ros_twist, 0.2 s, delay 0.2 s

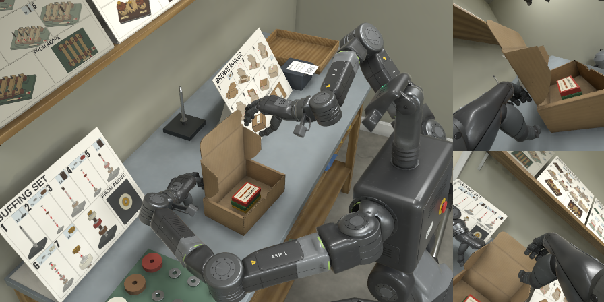R 434 66 308, 53 7 -85, 84 11 53, 34, tips 15 22 125, 21 72 125, 4 71 126, -12 72 122, -28 74 109. L 561 195 75, -5 -52 -85, -27 83 -49, 56, tips 15 -11 124, 21 -78 125, 4 -85 125, -12 -86 122, -27 -86 110. Base. Camera -193 1035 1177, 47 -61 -64, -82 -58 -4

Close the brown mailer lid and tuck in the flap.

right_twist: {linear: {x: 0.002, y: -0.002, z: -0.001}, angular: {x: 0.00, y: 0.00, z: 0.00}}
right_gripper: {position: 0.034}
right_thumb: {thumb_x: 0.000, thumb_y: 0.000, thumb_z: 0.000}
right_index: {index_x: 0.000, index_y: 0.000, index_z: 0.000}
right_middle: {middle_x: 0.000, middle_y: 0.000, middle_z: 0.000}
right_ring: {ring_x: 0.000, ring_y: 0.000, ring_z: 0.000}
right_little: {little_x: 0.000, little_y: 0.000, little_z: 0.000}
left_twist: {linear: {x: -0.015, y: -0.165, z: -0.025}, angular: {x: -0.27, y: -0.01, z: -0.36}}
left_gripper: {position: 0.042}
left_thumb: {thumb_x: 0.000, thumb_y: -0.013, thumb_z: 0.000}
left_index: {index_x: 0.000, index_y: 0.014, index_z: 0.000}
left_middle: {middle_x: 0.000, middle_y: 0.016, middle_z: 0.000}
left_ring: {ring_x: 0.000, ring_y: 0.016, ring_z: 0.000}
left_little: {little_x: 0.000, little_y: 0.000, little_z: 0.000}
cmd_vel: {linear: {x: 0.000, y: 0.000}, angular: {z: 0.00}}
